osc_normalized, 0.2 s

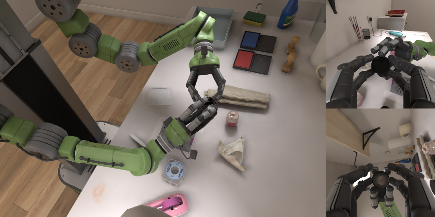R 613 84 174, 54 80 26, -6 34 -94, 30, tips 18 -23 147, 18 23 146, -18 26 147, -18 -26 147. L 600 107 182, 36 -87 -34, -93 -36 -7, 29, tips 18 23 146, 18 -22 147, -18 -21 146, -18 21 146. Camera 703 -299 736, -32 49 -81, 91 39 -12

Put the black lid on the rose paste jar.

[0.000, 0.000, 0.000, 0.000, 0.000, 0.000, 0.53, 0.000, 0.000, 0.000, 0.000, 0.000, 0.000, 0.000, -0.007, 0.000, 0.000, 0.006, -0.006, 0.000, 0.000, 0.000, 0.000, 0.000, 0.000, 0.57, 0.000, -0.016, -0.004, 0.000, 0.025, -0.008, 0.000, 0.029, -0.008, 0.000, -0.029, -0.008]
